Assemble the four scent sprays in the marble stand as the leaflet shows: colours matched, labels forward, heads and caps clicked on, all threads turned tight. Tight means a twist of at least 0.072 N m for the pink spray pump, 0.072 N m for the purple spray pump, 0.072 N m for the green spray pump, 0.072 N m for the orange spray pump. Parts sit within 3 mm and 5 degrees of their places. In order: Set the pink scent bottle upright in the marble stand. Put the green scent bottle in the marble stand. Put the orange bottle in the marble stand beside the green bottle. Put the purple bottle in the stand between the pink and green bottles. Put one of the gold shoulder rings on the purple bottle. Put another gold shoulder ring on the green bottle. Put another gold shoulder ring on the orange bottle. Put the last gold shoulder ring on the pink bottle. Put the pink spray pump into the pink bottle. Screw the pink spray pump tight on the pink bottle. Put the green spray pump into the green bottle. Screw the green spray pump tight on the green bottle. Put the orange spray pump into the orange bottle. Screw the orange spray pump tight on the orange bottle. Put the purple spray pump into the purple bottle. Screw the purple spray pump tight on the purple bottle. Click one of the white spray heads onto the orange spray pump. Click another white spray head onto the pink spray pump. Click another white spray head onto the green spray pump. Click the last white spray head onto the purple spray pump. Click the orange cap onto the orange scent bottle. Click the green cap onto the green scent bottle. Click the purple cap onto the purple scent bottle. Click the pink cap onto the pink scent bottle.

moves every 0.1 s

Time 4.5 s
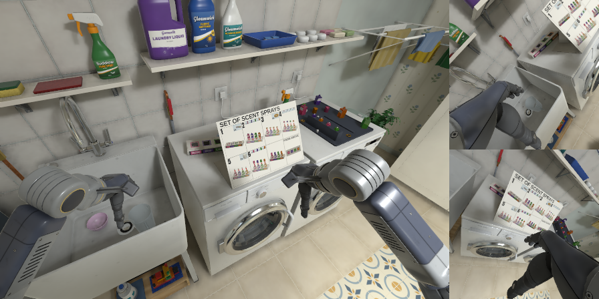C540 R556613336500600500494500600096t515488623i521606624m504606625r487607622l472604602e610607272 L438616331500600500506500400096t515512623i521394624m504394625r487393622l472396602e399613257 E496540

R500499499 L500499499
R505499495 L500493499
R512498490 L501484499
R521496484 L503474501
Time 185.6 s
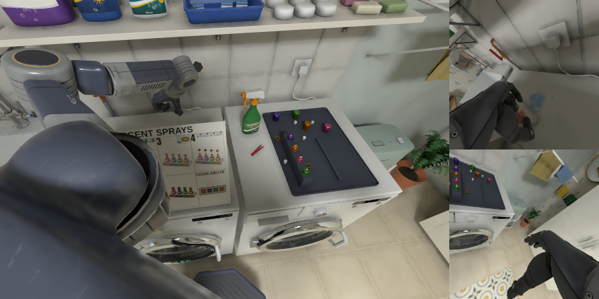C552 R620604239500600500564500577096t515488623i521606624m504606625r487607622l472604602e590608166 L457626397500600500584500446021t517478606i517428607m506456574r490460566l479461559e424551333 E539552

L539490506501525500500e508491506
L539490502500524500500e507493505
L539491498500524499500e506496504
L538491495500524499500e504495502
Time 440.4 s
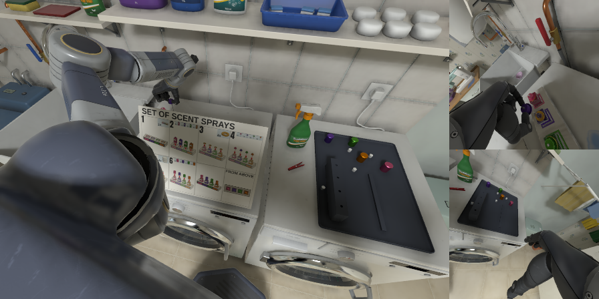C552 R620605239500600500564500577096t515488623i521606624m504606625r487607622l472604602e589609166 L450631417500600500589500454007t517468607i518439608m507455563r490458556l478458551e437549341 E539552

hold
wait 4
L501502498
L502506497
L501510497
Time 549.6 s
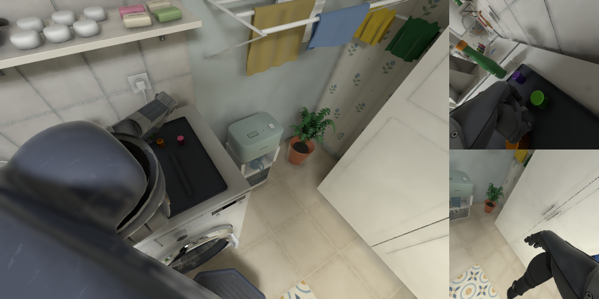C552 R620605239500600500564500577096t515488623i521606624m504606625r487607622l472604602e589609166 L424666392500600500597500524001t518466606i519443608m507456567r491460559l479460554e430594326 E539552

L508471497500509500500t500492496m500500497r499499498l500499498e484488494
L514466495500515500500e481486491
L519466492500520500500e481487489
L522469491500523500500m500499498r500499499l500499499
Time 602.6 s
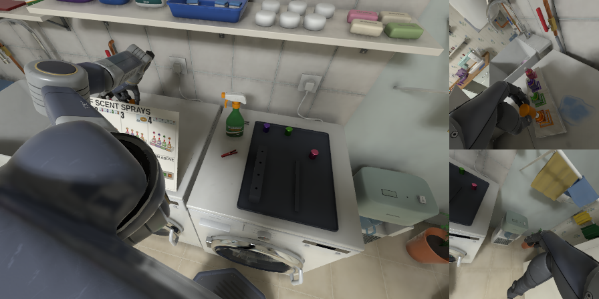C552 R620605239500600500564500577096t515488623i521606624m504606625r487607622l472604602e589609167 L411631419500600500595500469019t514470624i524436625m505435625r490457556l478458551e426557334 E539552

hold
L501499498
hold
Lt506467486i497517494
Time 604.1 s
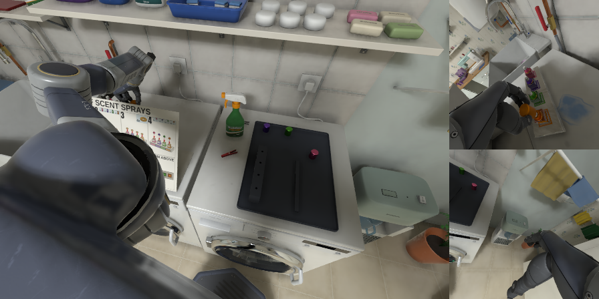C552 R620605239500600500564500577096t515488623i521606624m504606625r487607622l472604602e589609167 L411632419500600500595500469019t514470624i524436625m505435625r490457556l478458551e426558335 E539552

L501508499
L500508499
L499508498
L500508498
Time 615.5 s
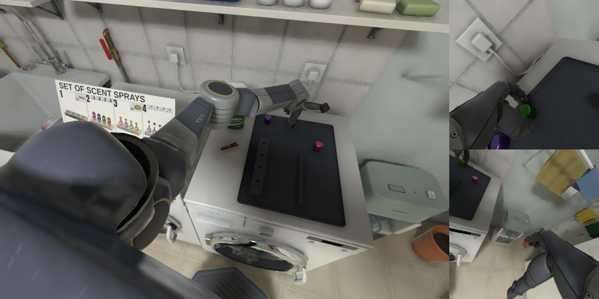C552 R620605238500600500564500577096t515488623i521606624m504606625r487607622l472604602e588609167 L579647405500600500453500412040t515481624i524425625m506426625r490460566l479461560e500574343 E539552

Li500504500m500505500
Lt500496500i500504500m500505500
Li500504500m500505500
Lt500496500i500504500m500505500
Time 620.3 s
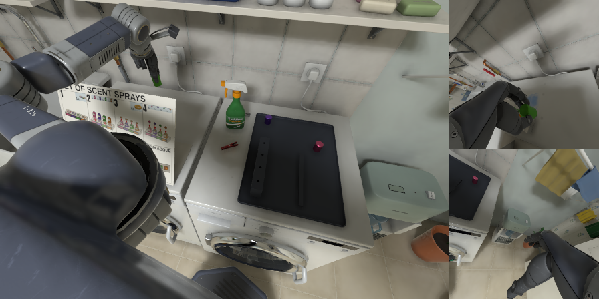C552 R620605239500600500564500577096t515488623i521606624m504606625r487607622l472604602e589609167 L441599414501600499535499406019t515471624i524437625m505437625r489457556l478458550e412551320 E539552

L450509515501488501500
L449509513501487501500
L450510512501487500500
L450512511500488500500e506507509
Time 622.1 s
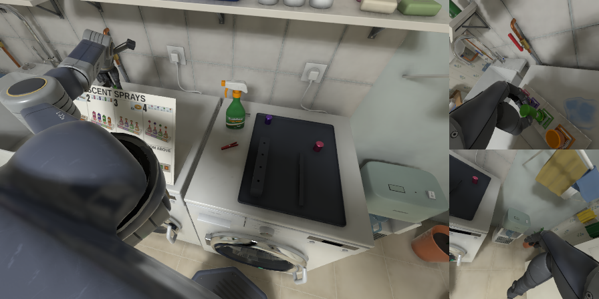C552 R620605239500600500564500577096t515488623i521606624m504606625r487607622l472604602e589609167 L397618427500600500567500425019t515471624i524437625m505437625r489457556l478458550e418562327 E539552

hold
hold
hold
hold
Le501493502
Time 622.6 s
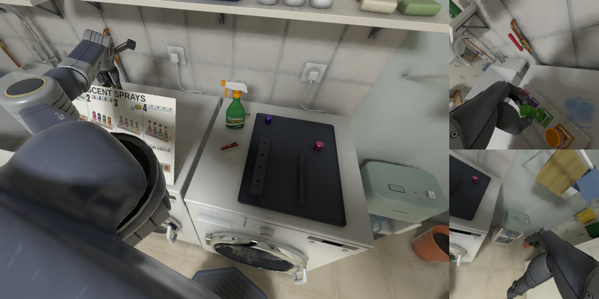C552 R620605239500600500564500577096t515488623i521606624m504606625r487607622l472604602e589609167 L398618426500600500567500426019t515471624i524437625m505437625r489457556l478458550e418562327 E539552

Re499500500 L500499499e502486503
Le503484504
Le503486503
L501497499500500500500e504481503
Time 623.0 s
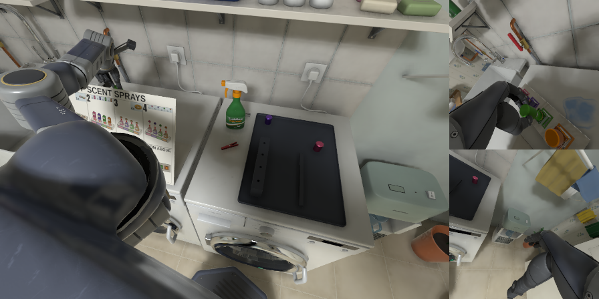C552 R620604239500600500564500577096t515488623i521606624m504606625r487607622l472604602e590609167 L398617426500600500567500426019t515471624i524437625m505437625r489457556l478458550e418556328 E539552

Le504487504
hold
Lt502467486i497518493m500518491
hold
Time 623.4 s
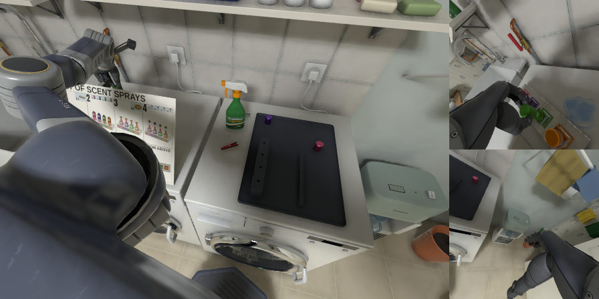C552 R620605239500600500564500577096t515488623i521606624m504606625r487607622l472604602e589609167 L398618427500600500567500426019t515471624i524437625m505437625r489457556l478458550e419552329 E539552

hold
hold
hold
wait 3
L500502499
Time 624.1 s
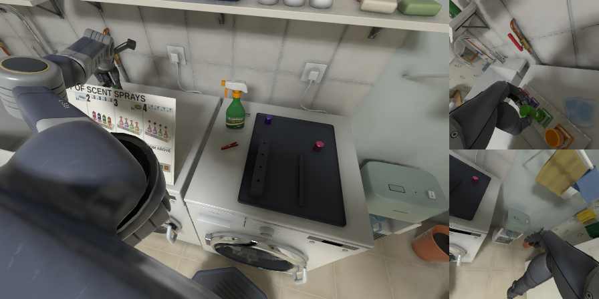C552 R620605239500600500564500577096t515488623i521606624m504606625r487607622l472604602e589609167 L398618426500600500567500426019t514471624i524437625m504437625r489457556l478458550e419552329 E539552

L499505499
L500506499
L500506499
L500508499t504468487i497519493m501519491
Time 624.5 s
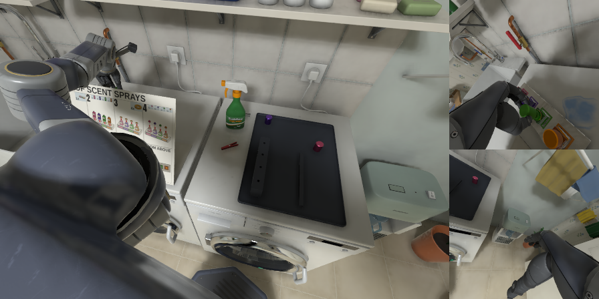C552 R620605239500600500564500577096t515488623i521606624m504606625r487607622l472604602e589609167 L397621427500600500567500426019t514471624i524437625m504437625r489457556l478458550e419554329 E539552

L500508499
L500507499
L500507498t505466486i497518493m499518491
L500507498
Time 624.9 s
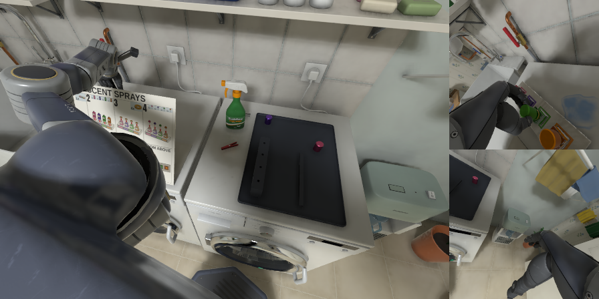C552 R620605239500600500564500577096t515488623i521606624m504606625r487607622l472604602e589609167 L398625427500600500567500426019t514471624i524438625m506437625r489457556l478458550e420557329 E539552

L500507498
L500506499
L500505499
L501505498
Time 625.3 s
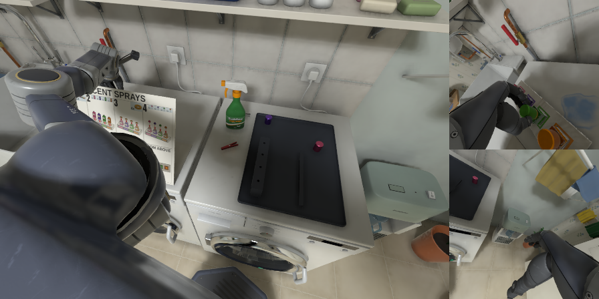C552 R620605239500600500564500577096t515488623i521606624m504606625r487607622l472604602e589609167 L397627427500600500567500426019t514471624i524438625m505437625r489457556l478458550e420558330 E539552

L501507498
L500509499
L500510499
L501511499
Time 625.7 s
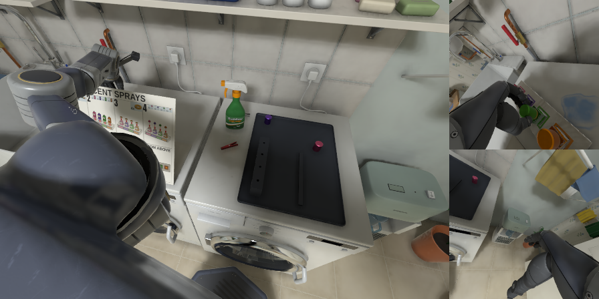C551 R620605239500600500564500577096t515488623i521606624m504606625r487607622l472604602e589609168 L397627428500600501567501426019t514471624i524438625m505437624r489457556l478458550e420559331 E539552

L500512499t506466486
L500512499
hold
hold
L500505498t503482495i498509497m500509497
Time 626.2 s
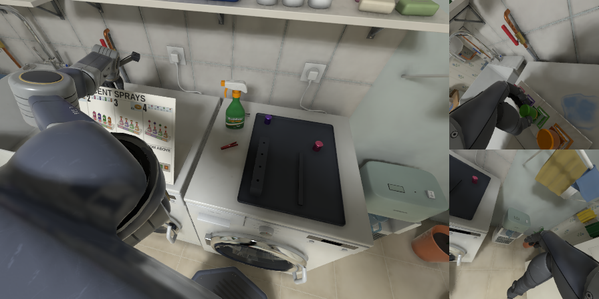C551 R620605239500600500564500577096t515488623i521606624m504606625r487607622l472604602e589609168 L397627428499600501567501426019t514472624i524438625m505437624r489457556l478458550e420559331 E539552

L501500498t499500500i500501500m500501500
L500499499t500502500i500499500m500499500
L500499498t500502500i500497500m500497500
L501493498t500502500i500496500m500496500
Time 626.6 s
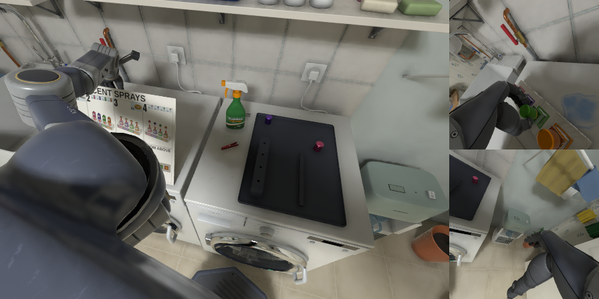C552 R620604239500600500564500577096t515488623i521606624m504606625r487607622l472604602e589609167 L397627427500600500567500426025t514475624i525435625m505435625r489457556l478458550e420559329 E539552

L501485498t501507500i500492500m500492500r500501502l500501501
L503475497t501508500i499490500m500490500r501503503l501502505e498482497
L508468494t501506500m501493501r500501505l500501504
L520465489500502500500t500502500r500501503l501502504
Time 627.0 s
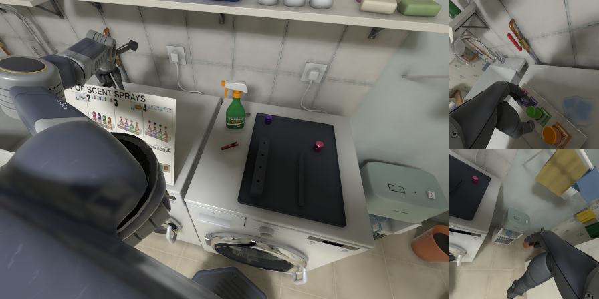C552 R620605239500600500564500577096t515488623i521606624m504606625r487607622l472604602e589609167 L400616425500600500567500425042t515482624i524425625m506425625r490459560l478460555e419552328 E539552

L532466483500503500500r500500502l500501504
L541472478500503500500r500499504l501501504e493469484
L546479476499503500500r500499504
L548485476499504499500e494488488
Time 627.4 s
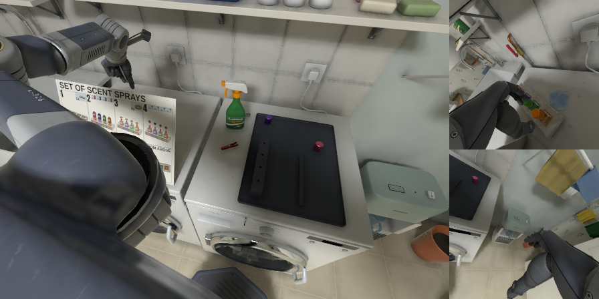C552 R620605239500600500564500577096t515488623i521606624m504606625r487607622l472604602e589609167 L418605416499600500563500422043t515482625i524424625m506425626r490458564l479461559e415539321 E539552

L550488477500504499500r500500502l500500501e492502490
L550489479500504500500r500501501e495507496
L551489481499504500500e500506502
L552489483499504499500r500501501e504503507
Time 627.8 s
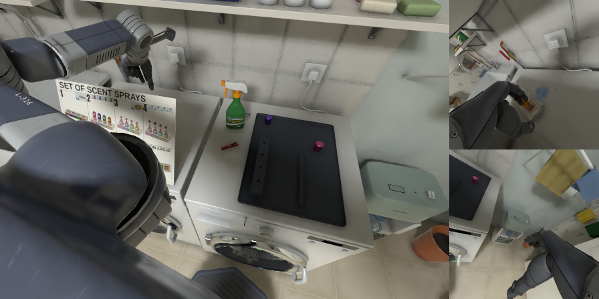C552 R620605239500600500564500577096t515488623i521606624m504606625r487607622l472604602e589609167 L440601408500600500558500418043t515482625i524424625m506425626r490459565l478461560e413540319 E539552

L553489485500505499500e507504511
L553488486500505500500e511502515
L552488487499505500500e515500518
L552488488499504499500e517506521
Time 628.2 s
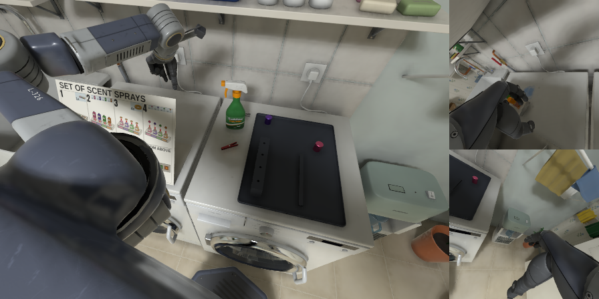C552 R620605239500600500564500577096t515488623i521606624m504606625r487607622l472604602e589609167 L463596402500600500552500414043t515482625i524424625m506425626r490460566l478461560e417541324 E539552

L553488488500504499500e519507522
L553489489500505500500e523507524
L553488490500505500500e527507525
L553488490500505500500e532504525
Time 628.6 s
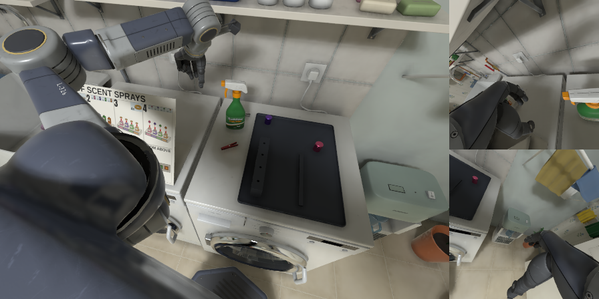C552 R620605239500600500564500577096t515488623i521606624m504606625r487607622l472604602e589609167 L487591397500600500546500411043t515482625i524424625m506425626r490460566l478461560e427544334 E539552

L552488491500505500500e535505524
L552489492500504500500e539508524
L553490492499504500500e541508522
L554491493500505500500e543502518
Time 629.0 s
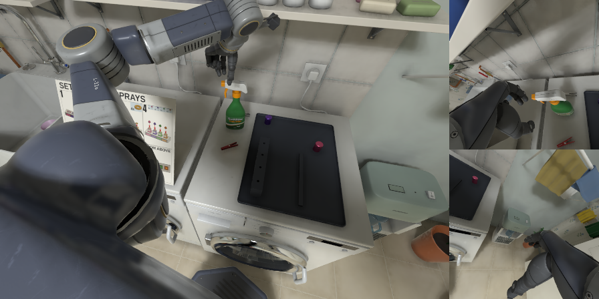C552 R620605238500600500564500577096t515488623i521606624m504606625r487607622l472604602e589609167 L510586394500600500540500408043t515482625i524424625m506425626r490460566l478461560e444547344 E539552

L554494493500506500500e544498514
L553497494500506500500e545498511
L553500497500506499500e545498508
L553506500500507499500
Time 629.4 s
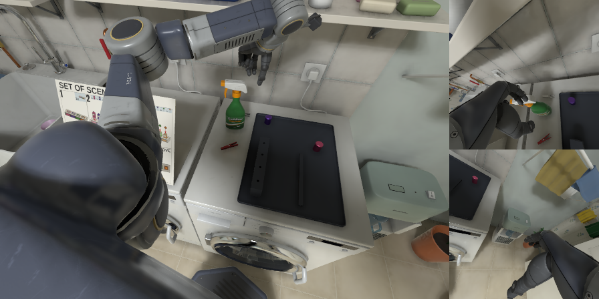C552 R620605238500600500564500577096t515488623i521606624m504606625r487607622l472604602e588609167 L534586392500600499531500405043t515482625i524424625m506425626r490460566l478461560e463546349 E539552

L550514503501508499500
L543525508501509500500
L534535513500509500500
L521543517500508499500
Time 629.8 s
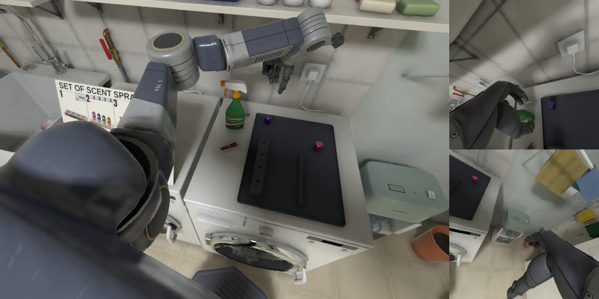C552 R620605238500600500564500577096t515488623i521606624m504606625r487607622l472604602e588609167 L552598396499600499519499402043t515482625i524424625m506425626r490460566l478461560e479552350 E539552

L510548520501507499500
L503550521501507499500
L501550521501507499500
L500548519501506499500e504522498
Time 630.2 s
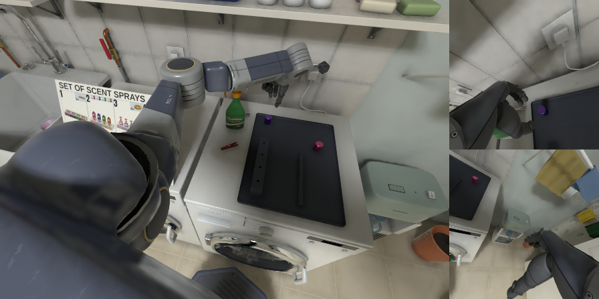C552 R620605238500600500564500577096t515488623i521606624m504606625r487607622l472604602e588609167 L555620405500600499508500400043t515482625i524424625m506425626r490460566l478461560e482564350 E539552

L500545515501505499500
L500537511501503499500
L499529508500502500500
L498519505
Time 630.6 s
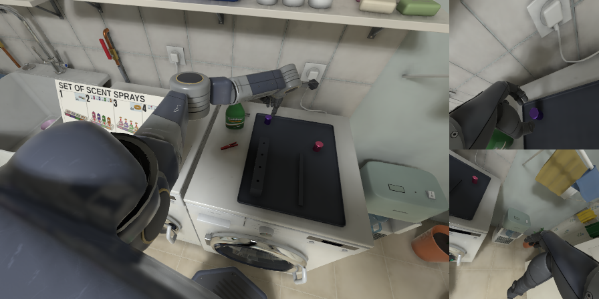C552 R620605238500600500564500577096t515488623i521606624m504606625r487607622l472604602e588609167 L555635410499600499504499400043t515482625i524424625m506425626r490460566l478461560e485572348 E539552

L498511502
L498505500501500499500
hold
hold
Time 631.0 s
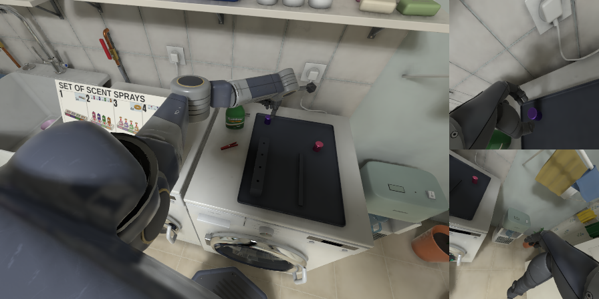C552 R620605238500600500564500577096t515488623i521606624m504606625r487607622l472604602e588609167 L555637410500600500503500400043t515482625i524424625m506425626r490460566l478461560e485573348 E539552

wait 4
L498500500
hold
hold
hold
L499503499
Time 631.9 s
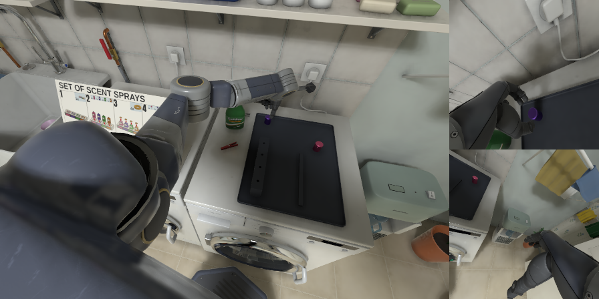C552 R620605238500600500564500577096t515488623i521606624m504606625r487607622l472604602e588609167 L555637411500600500504500400043t515482625i524424625m506425626r490460566l478461560e485573348 E539552

L498508500
L498513500
L498516500
L498514500
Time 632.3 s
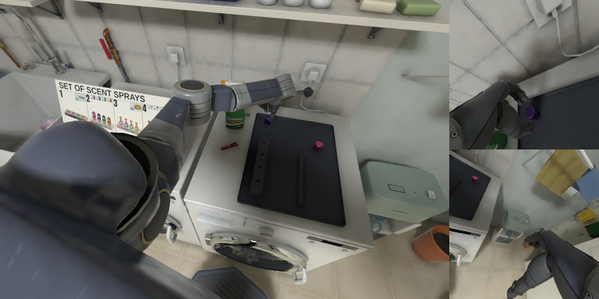C552 R620605238500600500564500577096t515488623i521606624m504606625r487607622l472604602e588609167 L554643411500600500504500400043t515482625i524424625m506425626r490460566l478461560e486576347 E539552

L499511499
L499508499
L499505499
hold
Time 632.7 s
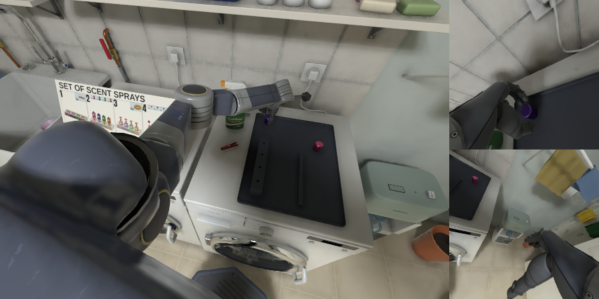C552 R620605238500600500564500577096t515488623i521606624m504606625r487607622l472604602e588609167 L554647411500600500504500400043t515482625i524424625m506425626r490460566l478461560e486578346 E539552

hold
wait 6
L500499499
L501499499
hold
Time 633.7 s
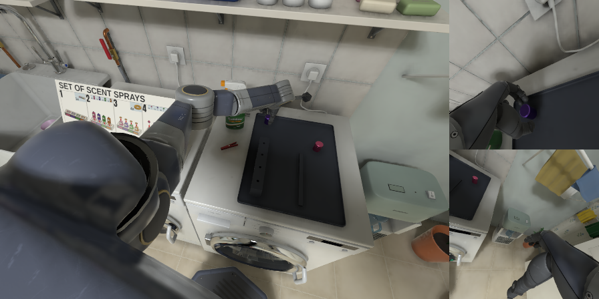C552 R620605238500600500564500577096t515488623i521606624m504606625r487607622l472604602e588609167 L555647411500600500503500400043t515482625i524424625m506425626r490460566l478461560e487578346 E539552

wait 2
Lt500494500i500504501m500506500
hold
Li500505500m500506500
Lt500495500i500507500m500506500
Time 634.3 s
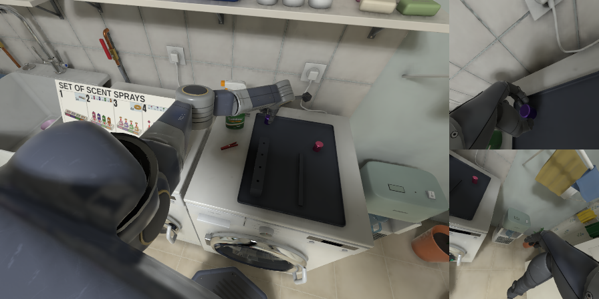C552 R620605238500600500564500577096t515488623i521606624m504606625r487607622l472604602e588609167 L555647411500600500504500400032t515477625i524428626m506431626r490460566l478461560e487578346 E539552

Lt500496500i500507500m500506500
Lt500495500i500506500m500506500
Lt500499500i500507500m500501500
Li500507500
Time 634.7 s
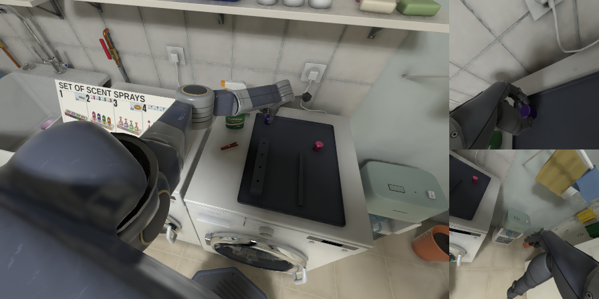C552 R620605238500600500564500577096t515488623i521606624m504606625r487607622l472604602e588609167 L555647411500600500504500400024t515474625i524436626m506435626r490460566l478461560e487578346 E539552

Lt501492498i499504499m500505498
Lt502477493i498508496m500512495r500500497l501500498
Lt503475492i498509496
Lt503474491i498511496m499512495r500500497l501500497
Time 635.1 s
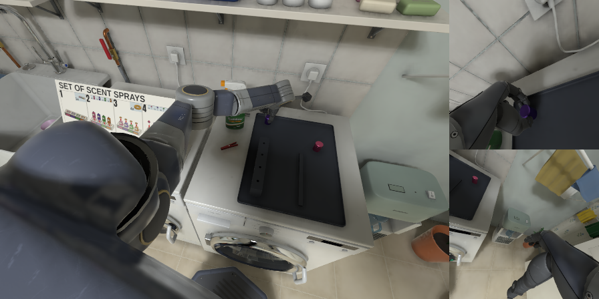C552 R620605238500600500564500577096t515488623i521606624m504606625r487607622l472604602e588609167 L555647411500600500503500400021t515472624i524437625m507436625r490460564l479461558e487578346 E539552

Lt503474491i498513496m499513495r500500497l501500497
Lm499513494r500500497
L499497500r500500497l500500498
L499493500t502475491r500500497l500500498e501494501
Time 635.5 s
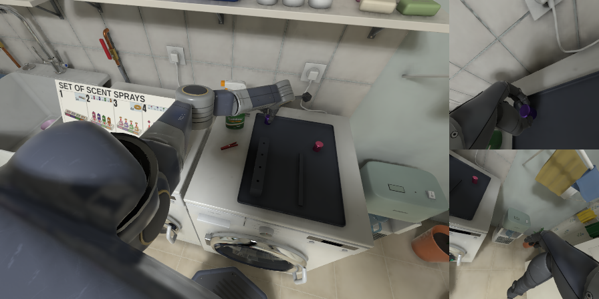C552 R620605238500600500564500577096t515488623i521606624m504606625r487607622l472604602e588609167 L555647411500600500503500400020t515472624i524437626m506436625r490460561l479461555e487578346 E539552

L499486498500501500500e498490503
L499477496m500513495r500499497l500499498
L499469492500503500500
L498462486500506500500
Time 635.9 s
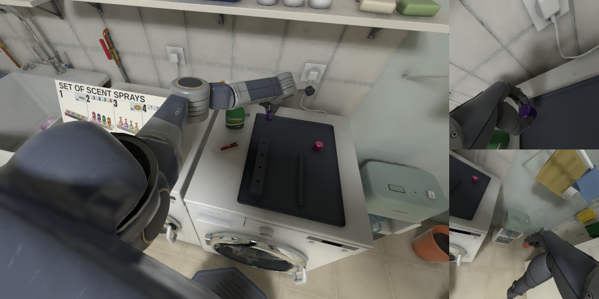C552 R620605238500600500564500577096t515488623i521606624m504606625r487607622l472604602e588610167 L555638409500600500501500400020t515472624i524437626m506436626r490459558l479460553e484574348 E539552

L498458479500509500500t502473490i498514495m500514494r500499499l500499499e478481506
L498455474499511500500t503470488i498516494m499516493e477478505
L498455470499512500500t504467486i497517493m499518492r499499499l500499499e477479503
L499456468500513500500t504465485i497518493m499519491r499499499l500499499e481481502
